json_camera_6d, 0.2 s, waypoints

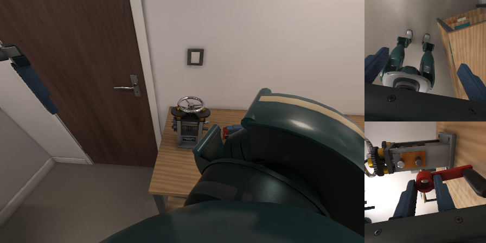R 221 43 663, -99 7 13, 15 63 76, 27. L -242 7 179, 0 75 66, 58 -54 61, 110. Base. Head -54 41. Camera 568, 0 -75 -66
{"right": {"position": [0.221, 0.043, 0.663], "rotation": [0.027, -0.776, 0.630, 0.151, 0.626, 0.765], "gripper": 0.027}, "left": {"position": [-0.242, 0.007, 0.179], "rotation": [-0.812, -0.386, 0.438, 0.584, -0.537, 0.609], "gripper": 0.110}, "base": [0.000, 0.000, 0.000], "head": [-0.947, 0.722]}

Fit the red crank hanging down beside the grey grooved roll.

{"right": {"position": [0.186, 0.037, 0.667], "rotation": [0.078, -0.690, 0.720, 0.038, 0.724, 0.689], "gripper": 0.012}, "left": {"position": [-0.242, 0.008, 0.179], "rotation": [-0.812, -0.386, 0.438, 0.584, -0.537, 0.609], "gripper": 0.110}, "base": [0.000, 0.000, 0.000], "head": [-0.946, 0.721]}
